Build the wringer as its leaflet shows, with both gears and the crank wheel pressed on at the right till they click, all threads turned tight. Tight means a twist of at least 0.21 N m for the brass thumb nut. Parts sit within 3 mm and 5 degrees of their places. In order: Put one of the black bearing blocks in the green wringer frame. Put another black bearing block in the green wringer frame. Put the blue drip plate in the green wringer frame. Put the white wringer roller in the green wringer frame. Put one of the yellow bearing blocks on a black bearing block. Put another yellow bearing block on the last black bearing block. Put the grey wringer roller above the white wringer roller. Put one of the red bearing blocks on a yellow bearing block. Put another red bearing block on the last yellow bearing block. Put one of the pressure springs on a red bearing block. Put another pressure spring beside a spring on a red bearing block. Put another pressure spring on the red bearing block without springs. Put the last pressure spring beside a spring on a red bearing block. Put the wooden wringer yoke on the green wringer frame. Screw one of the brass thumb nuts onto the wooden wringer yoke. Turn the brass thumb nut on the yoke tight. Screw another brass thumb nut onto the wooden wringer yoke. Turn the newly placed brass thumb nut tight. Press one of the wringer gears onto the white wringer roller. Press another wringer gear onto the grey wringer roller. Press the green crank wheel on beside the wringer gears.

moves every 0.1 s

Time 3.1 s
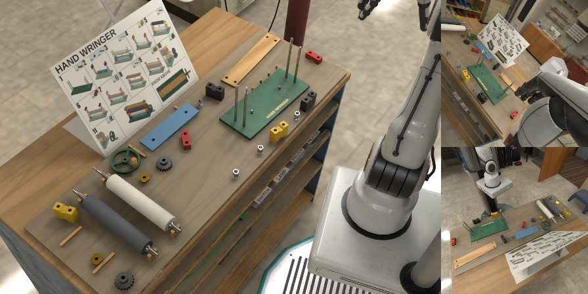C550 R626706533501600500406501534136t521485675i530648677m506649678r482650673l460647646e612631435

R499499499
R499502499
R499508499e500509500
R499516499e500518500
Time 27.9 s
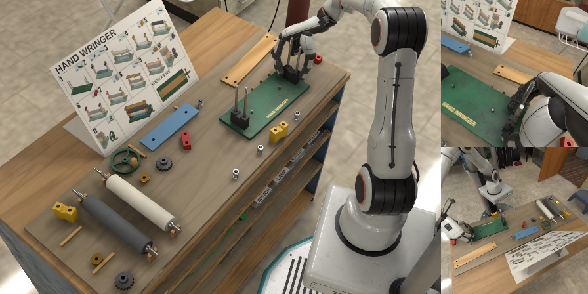C550 R568773554495592462419518556049t521531676i534597678m508606677r485561579l469559572e603666470

Rt500499500i500502500m500502500
R500499499t500498500i500503500m500502500
Rt500494500i500508500m501505500r500499502l500499502
Rt500494500i499510500m501506500r501496504l500499504
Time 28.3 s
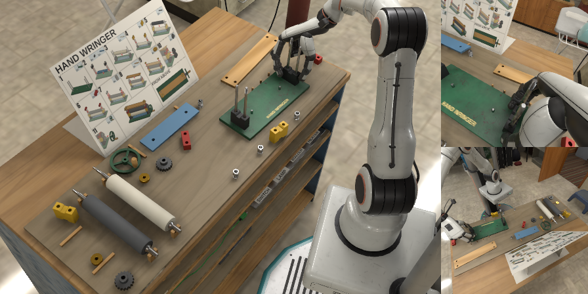C550 R568774554495593463419518556056t521528676i534601678m508609677r485560580l469559573e603666469

Rm501503500r500497509l500498504
R500497499m500499500r500499506l501498508
R500486499m500497500r500500504
R500473499r500500503l500500504
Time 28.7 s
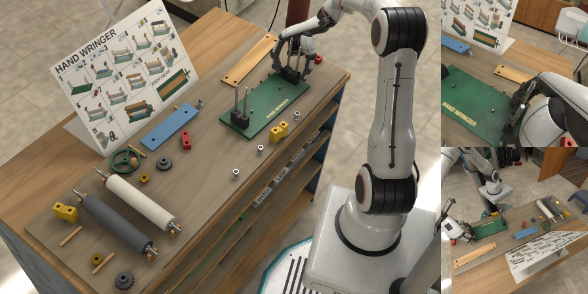C550 R568772554495593463419518556065t521524676i533609678m509611677r486558588l469556581e603666469

R500460499r500500503l501500502
R500452499r500500503l501500502
R499448499r500500503
R497448498t501502500i500498500m500498500r500500503l501499502
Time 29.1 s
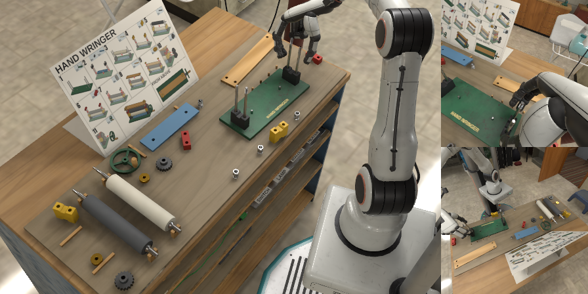C550 R568755554495593463419518556065t521524676i533609678m509610677r486557591l470556583e603662462

R489453493500500499500t501505500i500496500m500496500
R477463487502500499500
R465481480503500499500i500496500m500496500
R457497476504501499500t500503500i500496500m500496500
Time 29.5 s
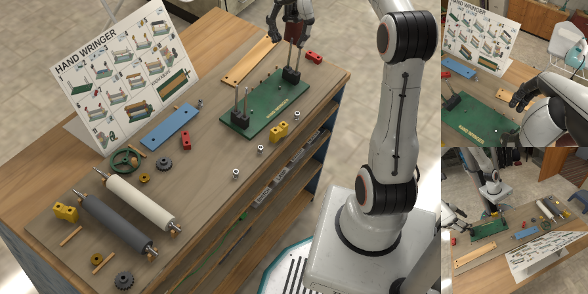C550 R559737549496594466420517557056t522528676i533605678m509606677r486557593l470555585e600658454

R454505474505501499500m500496500
R454506474506501500500t500498500i500501500m500501500
R455507475506501500500t500506500i500497500m500497500r500500499l500500499
R455506475505502500500t500501500i500499500m500499500r500500501l500500499
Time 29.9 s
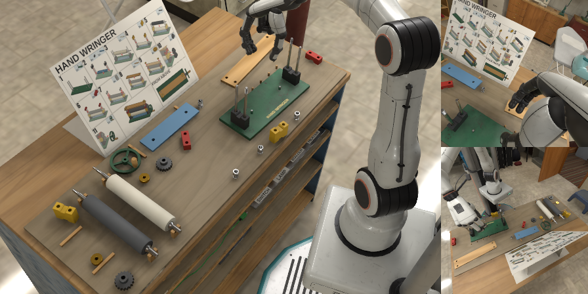C550 R541739540497596473421514559053t522529676i533603678m509603677r486557593l470555585e597654443

R454506474505502500500t500505500i500498500m500497500r500500499
R455506474506501500500t501514497i500493499m500493498r500501497l500501497
R455507474506501500500t500499500i500501500m500501500r500500501l500500501
R455507475506502500500m500502501r500500502
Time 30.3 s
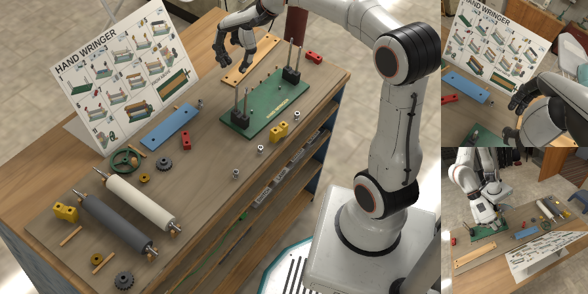C550 R518743529499598481422511562036t522540675i533597677m509597676r486558591l470556583e595653436

R454507475506502500500
R454507475506501501500
R456510475506501501500
R457513475506501500500
